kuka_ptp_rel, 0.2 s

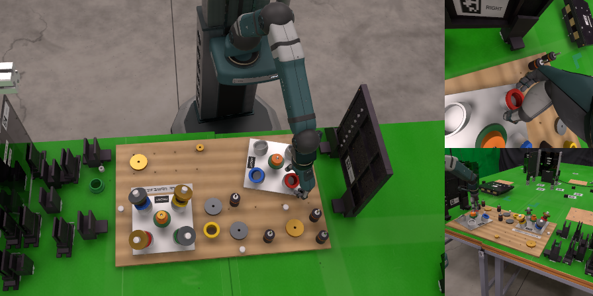R joints -4 29 91 46 -17, 599 39 62, -37 -20 -91, 86 29 -41, 63, tips 15 7 124, 21 85 125, 4 85 126. Torso joints 486. Base. Camera 1157 -405 1448, -46 15 -88, 22 97 6

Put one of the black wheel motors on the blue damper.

GRIP(61.7)
